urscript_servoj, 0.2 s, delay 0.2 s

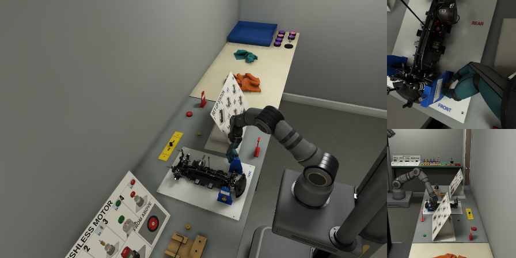R joints 12 53 -27 90 -134 -74 149, 399 -105 48, -60 65 -47, 62 0 -78, 5, tips 13 27 104, 13 54 104, 5 37 53. Torso joints 583. Base. Camera 230 706 1066, 32 -66 -68, -92 -38 -6
servoj([0.2017, 0.9261, -0.4684, 1.5780, -2.3459, -1.2866, 2.6026])
rq_move(238)
set_thumb([0.013, 0.027, 0.104])
set_index([0.013, 0.054, 0.104])
set_middle([0.005, 0.037, 0.053])
set_torso([0.583])
set_base([0.000, 0.000, 0.0000])

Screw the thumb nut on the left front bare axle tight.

servoj([0.5686, 0.7013, -0.2307, 2.0859, -1.7083, -1.0407, 1.4327])
rq_move(222)
set_thumb([0.014, 0.024, 0.105])
set_index([0.013, 0.057, 0.104])
set_middle([0.005, 0.038, 0.053])
set_base([0.000, 0.000, -0.0001])
